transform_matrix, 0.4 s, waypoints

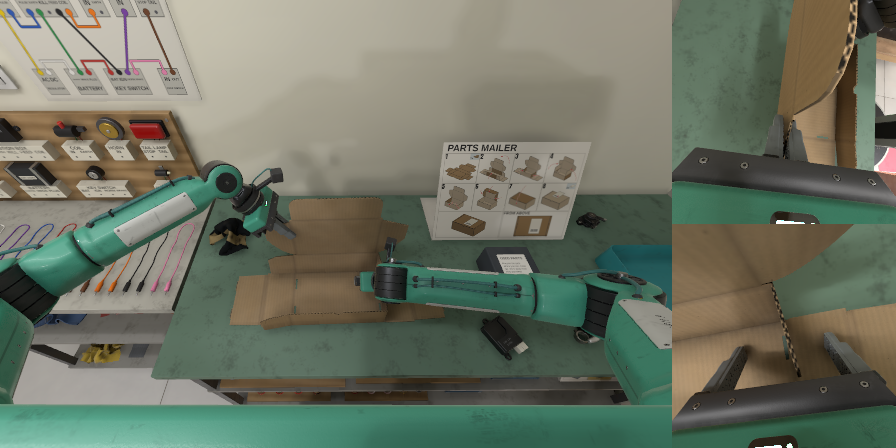R 524 -114 18, 50 1 -86, 2 -100 0, 100. L 567 113 181, -2 -58 -82, -100 -1 3, 4. Base. Head 0 50. Camera 127 -1 739, 64 0 -77, 0 -100 0
right matrix: 0.865 0.024 0.502 0.524 0.020 -1.000 0.013 -0.114 0.502 -0.001 -0.865 0.018; gripper: 0.100
left matrix: 0.026 -1.000 -0.016 0.567 -0.817 -0.012 -0.577 0.113 0.577 0.028 -0.817 0.181; gripper: 0.004
base: 0.000 0.000 0.000
head: 0.001 0.873

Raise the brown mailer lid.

right matrix: 0.858 0.003 0.514 0.523 0.003 -1.000 0.001 -0.116 0.514 0.001 -0.858 0.000
left matrix: 0.067 -0.996 -0.056 0.557 -0.821 -0.023 -0.571 0.117 0.567 0.085 -0.819 0.170; gripper: 0.000
